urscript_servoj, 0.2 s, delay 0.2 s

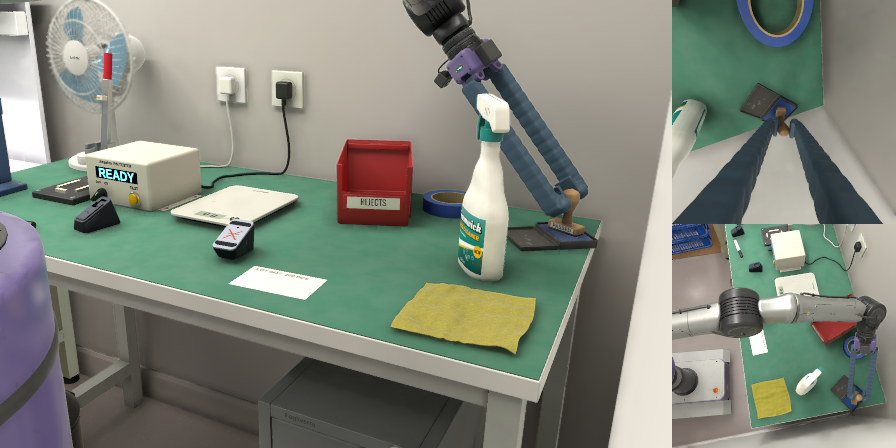R joints -3 78 33 -42 74 128, 1032 -211 880, 4 -64 -77, 92 -27 27, 28. Torso joints 211. Camera -116 -460 1203, 80 50 -33, 54 -84 1
servoj([-0.0518, 1.3550, 0.5740, -0.7283, 1.2903, 2.2378])
rq_move(218)
set_torso([0.211])

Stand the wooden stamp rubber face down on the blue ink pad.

servoj([-0.0507, 1.3510, 0.5857, -0.7247, 1.2797, 2.2406])
rq_move(165)
